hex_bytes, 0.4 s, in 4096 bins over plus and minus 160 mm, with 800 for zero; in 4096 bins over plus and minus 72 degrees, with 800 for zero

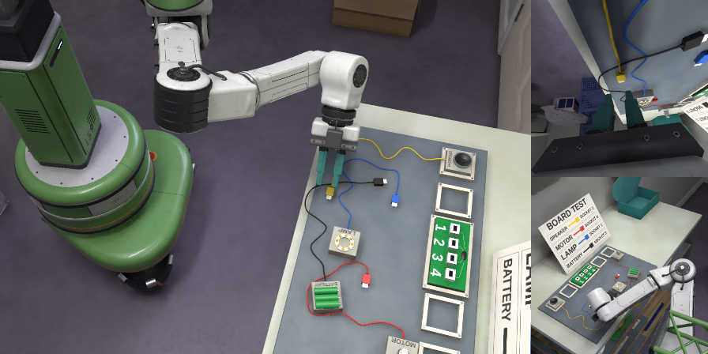R 115 1008 648, -13 77 -62, 98 0 -21, 22. Camera 1075, -1 84 54, 100 2 0

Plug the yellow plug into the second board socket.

8B28428A581C815828C2D
